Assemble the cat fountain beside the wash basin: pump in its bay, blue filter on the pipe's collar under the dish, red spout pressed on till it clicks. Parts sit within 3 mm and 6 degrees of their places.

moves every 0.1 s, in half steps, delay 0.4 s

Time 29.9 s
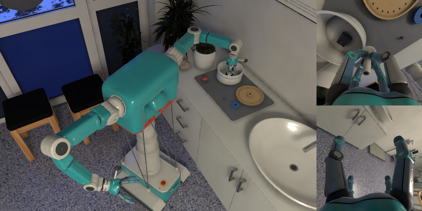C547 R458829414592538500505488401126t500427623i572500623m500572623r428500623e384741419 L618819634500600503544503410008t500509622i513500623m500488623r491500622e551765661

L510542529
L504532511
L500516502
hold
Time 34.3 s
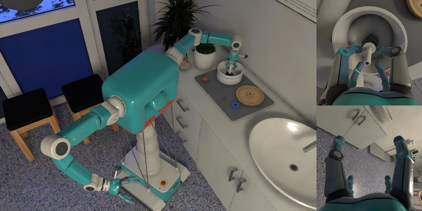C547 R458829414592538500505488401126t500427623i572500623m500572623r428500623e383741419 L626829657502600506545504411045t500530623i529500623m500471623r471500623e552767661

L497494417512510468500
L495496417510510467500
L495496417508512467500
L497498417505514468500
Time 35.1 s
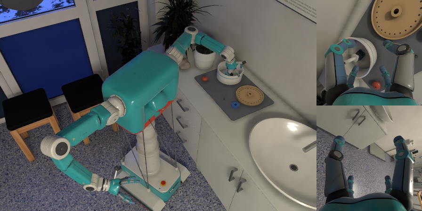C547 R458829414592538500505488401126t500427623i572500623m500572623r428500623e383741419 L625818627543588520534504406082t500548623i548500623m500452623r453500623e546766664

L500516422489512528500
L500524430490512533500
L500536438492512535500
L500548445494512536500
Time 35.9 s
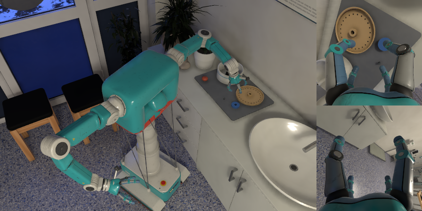C547 R458829414592538500505488401126t500427623i572500623m500572623r428500623e383741419 L624824589535594502515497401082t500548623i548500623m500452623r453500623e568766650

L499544494500506518500
L499530498500504510500
L500514500
hold
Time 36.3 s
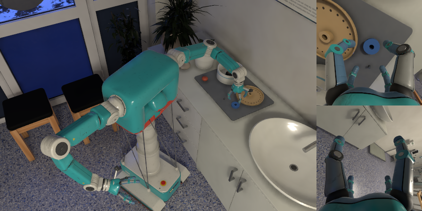C547 R458829414592538500505488401126t500427623i572500623m500572623r428500623e383741419 L623838581509600500508499400082t500548623i548500623m500452623r453500623e575779640

hold
hold
L499516504t500495500i495500500m500505500r505500500
L501534506
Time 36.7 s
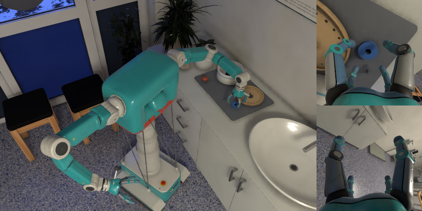C547 R458829414592538500505488401126t500427623i572500623m500572623r428500623e383741419 L623846580500600500504500400082t500548623i548500623m500452623r453500623e577784636

L499536504502500500500t500495500i495500500m500505500
L500528502t500495500i495500500m500505500r505500500
L500514500t500495500i495500500m500505500r505500500
Lt500495500i495500500m500505500r505500500
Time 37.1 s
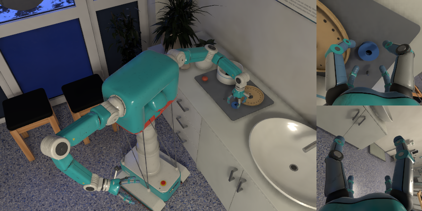C547 R458829414592538500505488401126t500427623i572500623m500572623r428500623e383741419 L623847581500600500504500400081t500547623i547500623m500453623r453500623e576784636

Lt500495500i495500500m500505500r505500500
Lt500495500i495500500m500505500r505500500
Lt500495500i495500500m500505500r505500500
Lt500495500i495500500m500505500r506500500
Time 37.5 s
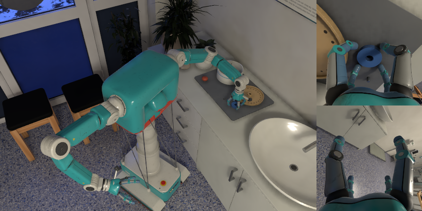C547 R458829414592538500505488401126t500427623i572500623m500572623r428500623e383741419 L623854581500600501504501400067t500539623i541500623m500459623r460500623e576787634

Lt500495500i495500500m500505500r506500500
Lt500494500i495500500m500505500r506500500
Lt500497499i497500499m500503499r504500499
Lt500492497i489500497m500511497r511500496
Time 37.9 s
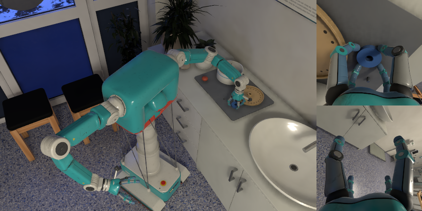C547 R458829414592538500505488401126t500427623i572500623m500572623r428500623e383741419 L623854581500600500504500400056t500534623i535500623m500465623r465500623e576787634

Lt500487495i481500494m500519494r519500493
Lt500485495i479500493m500521493r521500492
Lt500486495
hold
L500494502
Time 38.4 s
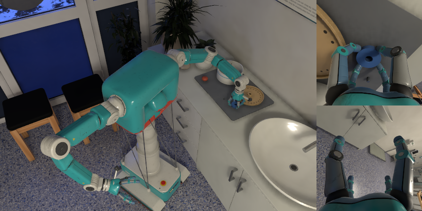C547 R458829414592538500505488401126t500427623i572500623m500572623r428500623e383741419 L623854581500600500504500400051t500531623i533500623m500467623r469500623e576787634

L500476502500498500500
L500452502500496500500
L500424508500492500500e500468516
L502406519500488500500
L502404537500486500500
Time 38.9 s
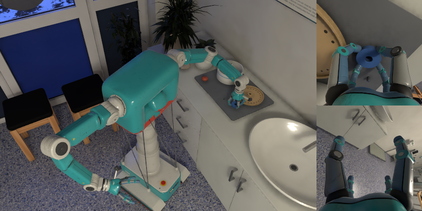C547 R458829414592538500505488401126t500427623i572500623m500572623r428500623e383741419 L623853581500600500504500400050t500531623i532500623m500467623r469500623e576787635

L500410555500486500500
L501424574500486500500
L502440587500486500500e465434545
L502456597500488500500e462444540
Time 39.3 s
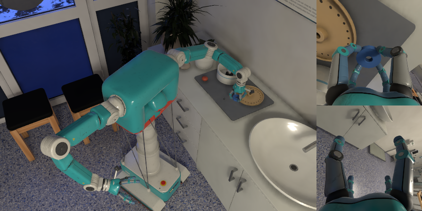C547 R458829414592538500505488401126t500427623i572500623m500572623r428500623e383741419 L623839583500600500510500400050t500530623i532500623m500467623r469500623e576780638

L501470603500488502500e458458540
L502482605502486500500e457482535
L502490607502486500500
L502496607500486500500
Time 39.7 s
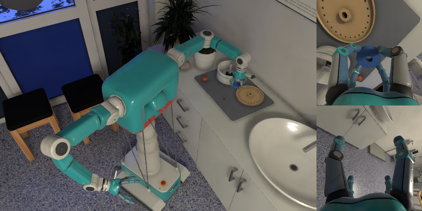C547 R458829414592538500505488401126t500427623i572500623m500572623r428500623e383741419 L624821601501600500521500402050t500530623i532500623m500467623r469500623e570764648

L500498607500486500500
L500498607502486500500
L502498605502488500500
L502498597502488500500
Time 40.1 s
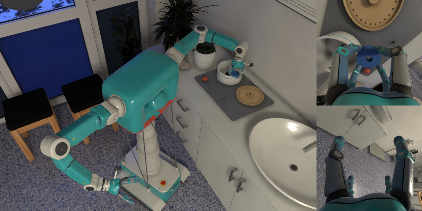C547 R458829414592538500505488401126t500427623i572500623m500572623r428500623e383741419 L625818624500600500531500405050t500530623i532500623m500467623r469500623e561759656

L501500584502490500500
L500508555502492500500
L500516529
L502512511
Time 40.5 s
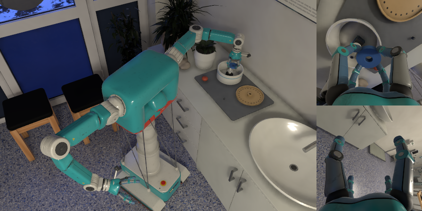C547 R458829414592538500505488401126t500427623i572500623m500572623r428500623e383741419 L625818647500600500540500408050t500530623i532500623m500467623r469500623e554761660

L501502502
hold
hold
L500504498
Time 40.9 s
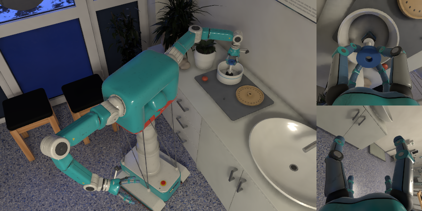C547 R458829414592538500505488401126t500427623i572500623m500572623r428500623e383741419 L625821657499600500545501411050t500530623i532500623m500467623r469500623e553762661

L502512499501500502500
L502518499
L502520499
L498532500
L498544501
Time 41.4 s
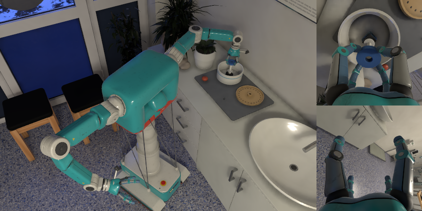C547 R458829414592538500505488401126t500427623i572500623m500572623r428500623e383741419 L626821657500600501545501410050t500530623i532500623m500467623r469500623e553763660

L498550501
L500546500
L500532500
L500518500
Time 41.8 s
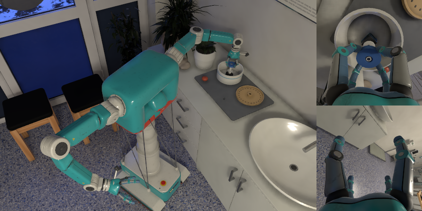C547 R458829414592538500505488401126t500427623i572500623m500572623r428500623e383741419 L626827657499600501545502411050t500530623i532500623m500467623r469500623e555765660

L498508500
Li480499493m501520493r519499493
hold
hold
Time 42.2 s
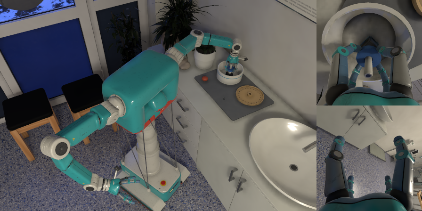C547 R458829414592538500505488401126t500427623i572500623m500572623r428500623e383741419 L626837657499600501545502411050t500530623i532500623m500467623r469500623e555770658

Lt500487496r518499494
Lt500494499i491500498m500510498r509500498
Lt500501500i500500501m500500501r500500501
Lt500502500i502500500m500498500r498500500
Lt500503500i503500500m500497500r497500500
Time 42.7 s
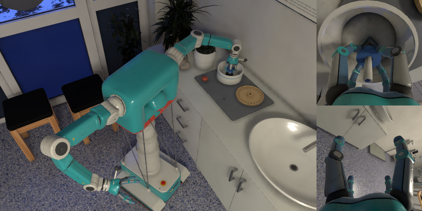C547 R458829414592538500505488401126t500427623i572500623m500572623r428500623e383741419 L626838657499600501545502411050t500530623i532500623m500467623r469500623e555770658

Lt500503499i503500499m500497499r497500499
Lt500506500i506500500m500494500r494500500
Li504500500m500496500
Lt500504500i503500500
hold
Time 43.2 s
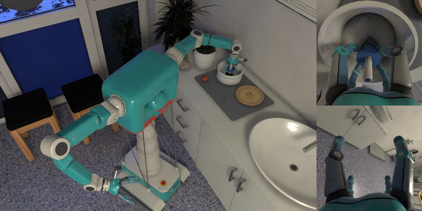C547 R458829414592538500505488401126t500427623i572500623m500572623r428500623e383741419 L626838657499600501545502411055t500533623i535500623m500465623r467500623e555770658

hold
hold
L500478502
L500454502
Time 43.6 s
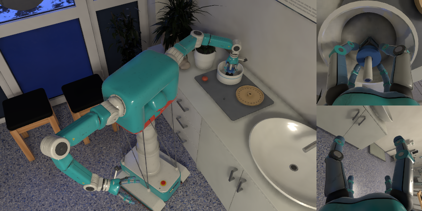C547 R458829414592538500505488401126t500427623i572500623m500572623r428500623e383741419 L626838657499600501545502411065t500539623i539500623m500461623r461500623e555770658

L500426500e496468507
L503414497503500497500e494466509
L511432478508500485500
L518460457514500475500
L523476444515500469500
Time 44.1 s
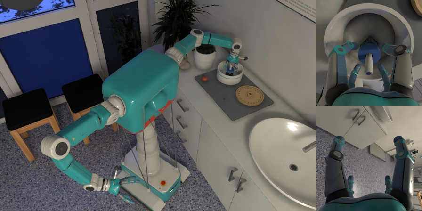C547 R458829414592538500505488401126t500427623i572500623m500572623r428500623e383741419 L626833657499600501545502411065t500539623i539500623m500461623r461500623e555768659

L526486440514500468500
L528492443512500468500
L528496443512502466500
L526498440510502465500
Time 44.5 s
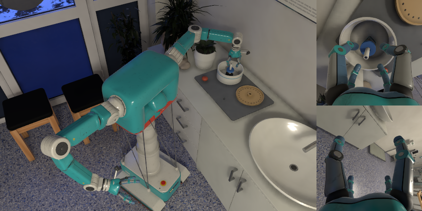C547 R458829414592538500505488401126t500427623i572500623m500572623r428500623e384741419 L628820653509599507545502411065t500539623i539500623m500461623r461500623e552762661

L527498438506502466500
L529498435500504471500
L535500430497504479500
L537504429491504494500
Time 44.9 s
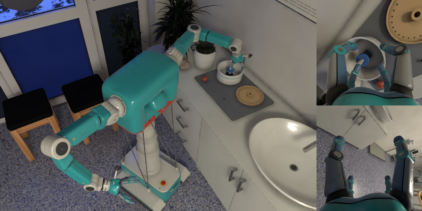C547 R458829414592538500505488401126t500427623i572500623m500572623r428500623e384741419 L635818640533593517545500411065t500539623i539500623m500461623r461500623e551761662

L535510430487502511500e556502462
L533516438484502523500
L529524445485502529500
L525534452488502534500
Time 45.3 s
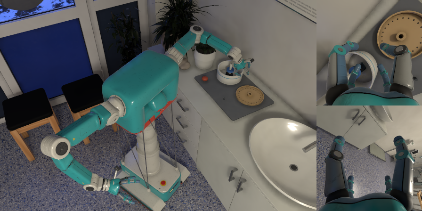C547 R458829414592538500505488401126t500427623i572500623m500572623r428500623e384741419 L642818625552583517542492410065t500539623i539500623m500461623r461500623e556762659

L522542458490502535500
L518550465490502533500
L512554474492500533500
L508554483495500532500
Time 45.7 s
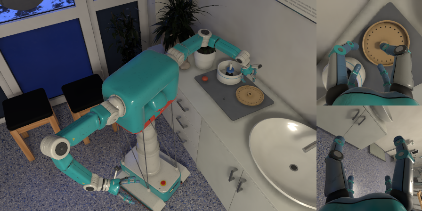C547 R458829414592538500505488401126t500427623i572500623m500572623r428500623e383741419 L649822612540591508543489410066t500540623i540500623m500461623r461500623e568765650

L506548491496502526500
L501536496498500518500
L499524498500500510500
L498512500
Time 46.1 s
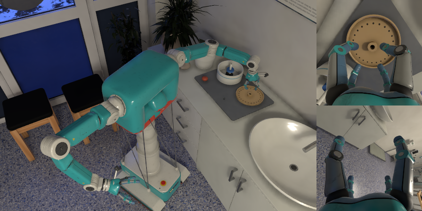C547 R458829414592538500505488401126t500427623i572500623m500572623r428500623e383741419 L652831605518598502544494410066t500540623i540500623m500461623r461500623e579776636

hold
hold
hold
L501516502t500495500i495500500m500505500r505500500
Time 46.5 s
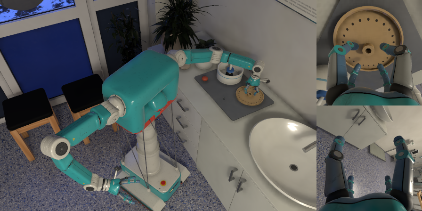C547 R458829414592538500505488401126t500427623i572500623m500572623r428500623e383741419 L653842603500600500544500410066t500540623i540500623m500461623r461500623e584781626

L503534505500500498500
L501538502i495500500m500505500r505500500
L500530502t500495500i495500500m500505500r506500500
L500516502t500495500i495500500m500505500r506500500
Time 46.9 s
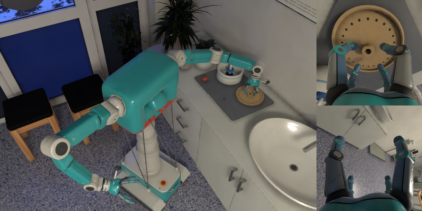C547 R458829414592538500505488401126t500427623i572500623m500572623r428500623e383741419 L652842603500600500544500410066t500540623i540500623m500461623r461500623e584781626

Li495500500m500505500r506500500
Lt500495500i495500500m500505500r506500500
Lt500495500i495500500m500505500r506500500
Li495500500m500505500r506500500
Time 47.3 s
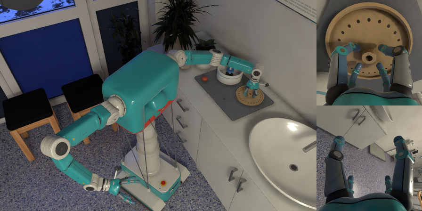C547 R458829414592538500505488401126t500427623i572500623m500572623r428500623e383741419 L653850603500600500544500410055t500534623i534500623m500466623r466500623e584785623

Lt500496500i495500500m500505500r506500500
Lt500496500i495500500m500505500r506500500
Lt500496500i495500500m500505500r506500500
Lt500496500i495500500m500505500r501500499
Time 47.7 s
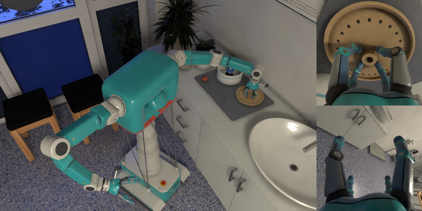C547 R458829414592538500505488401126t500427623i572500623m500572623r428500623e383741419 L653851603500600500544500410043t500528623i529500623m500471623r473500623e584785623

Lt500496500i495500500m500505500
Lt500495498i492500497m500508497r511500496
Lt500486493i479500489m500522489r526500488
Lt500481489i472500483m500528482r532500481
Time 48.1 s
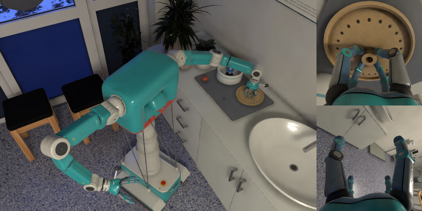C547 R458829414592538500505488401126t500427623i572500623m500572623r428500623e383741419 L653851603500600500544500410034t500524623i524500623m500476623r477500624e584785623

Li473500484m500527484r531500482
Lr530500482
hold
L500492500r529500483
L500474500t500483491
L500452502
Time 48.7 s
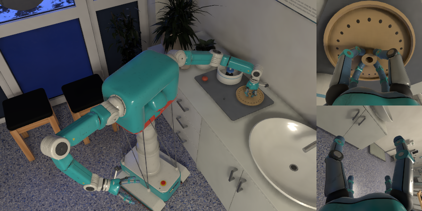C547 R458829414592538500505488401126t500427623i572500623m500572623r428500623e383741419 L653851603500600500544500410028t500521622i521500623m500479623r480500623e584785623

L496426507t500481490i472500483m500528483r531500481e496474526
L492406515
L486400525t500479488i469500480m500531480r534500478
L480404541t500477486i466500476m500534476r537500474
L470418557t500476485i465500475m500535475r538500473
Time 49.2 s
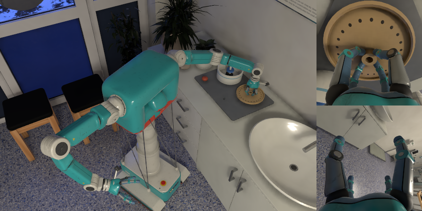C547 R458829414592538500505488401126t500427623i572500623m500572623r428500623e383741419 L653846603501600500544500410028t500521622i521500623m500479623r480500623e584783625

L465434572500498502500
L458454583
L455470590e448456558
L452482592
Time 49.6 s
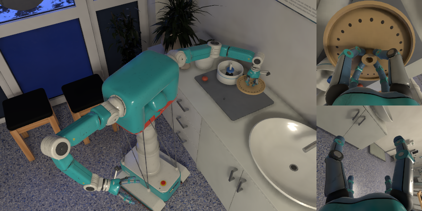C547 R458829414592538500505488401126t500427623i572500623m500572623r428500623e383741419 L650826609501600500544500410027t500520622i520500623m500480623r480500623e581773634

L452492594
L452496594
L452496594e446500539
Re500502500 L455496588e451512534
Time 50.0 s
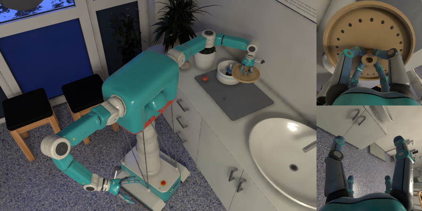C547 R458829414592538500505488401126t500427623i572500623m500572623r428500623e383741419 L643816624500600500545500410027t500520622i520500622m500480622r480500623e572761647

L460500575
L474508549
L488512524
L496510509
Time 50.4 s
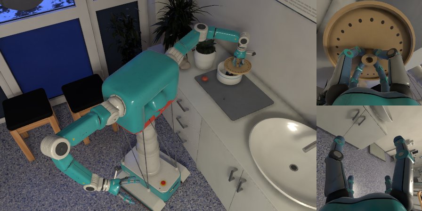C547 R458829414592538500505488401126t500427623i572500623m500572623r428500623e383741419 L633815644500600500544500410027t500520622i520500622m500480622r480500623e560757657

hold
hold
hold
L500498500501500502500
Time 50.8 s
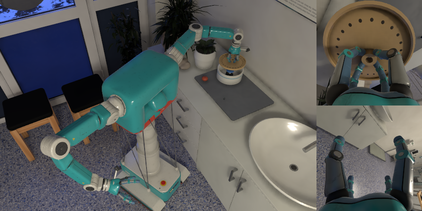C547 R458829414592538500505488401126t500427623i572500623m500572623r428500623e383741419 L626817657500600500544500410027t500520622i520500622m500480622r480500623e553759661

L500502500
L500506500501498504500
L498508500
L500508498
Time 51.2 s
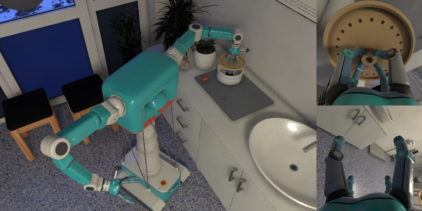C547 R458829414592538500505488401126t500427623i572500623m500572623r428500623e383741419 L626818658500600500544500410027t500520622i520500622m500480622r480500623e553759661

L500508500
L500508502
L498508500
L498508500
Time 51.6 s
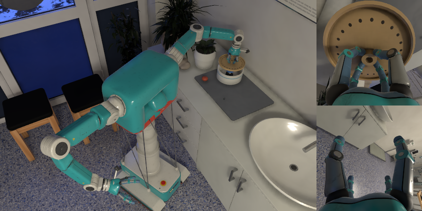C547 R458829414592538500505488401126t500427623i572500623m500572623r428500623e383741419 L626820658497600501545502411027t500520622i520500622m500480622r480500623e555759660

L500506500
L500506500i465500474m499535474
L500508500
L500508500
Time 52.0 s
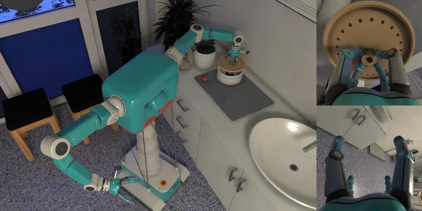C547 R458829414592538500505488401126t500427623i572500623m500572623r428500623e383741419 L626822658497600501545502411027t500520622i520500622m500480622r480500623e555760660

L500506500
L498506500i465500475m499535475
L498508500
L500508500
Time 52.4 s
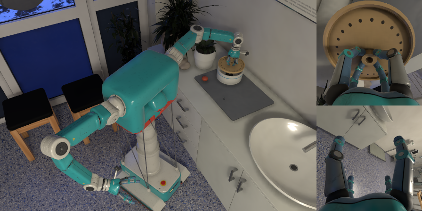C547 R458829414592538500505488401126t500427623i572500623m500572623r428500623e383741419 L626824658497600501545502411027t500520622i520500622m500480622r480500623e555761660

L500508502m499535475
L500508502m499535474
L500506500m499535474
L498506500m499535475
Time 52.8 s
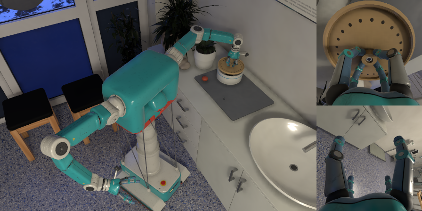C547 R458829414592538500505488401126t500427623i572500623m500572623r428500623e383741419 L626827658497600501545502411027t500520622i520500622m500480622r480500623e555762659

L498508500m499535475
L500508500m499535475
L500506500m499535474
L500504502m498535474
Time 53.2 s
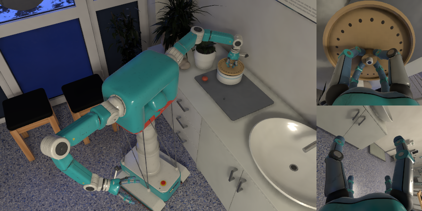C547 R458829414592538500505488401126t500427623i572500623m500572623r428500623e383741419 L626829658497600501545502411027t500520622i520500622m500480622r480500623e556764659

Lm498535474
Lm498535475
Lm498535475
Lm498535475
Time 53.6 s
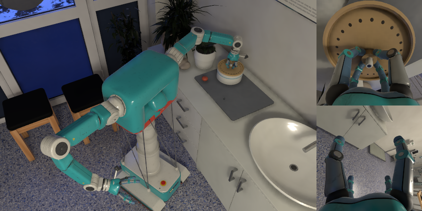C547 R458829414592538500505488401126t500427623i572500623m500572623r428500623e383741419 L626831658497600501545502411027t500520622i520500622m500480622r480500623e556765659

L498498500t500487494i480500490m499520490r521500490
Lt500499500i499500500m500501500r501500500
Lt500502500i501500500m500499500r499500500
Lt500503500i502500500m500498500r498500500
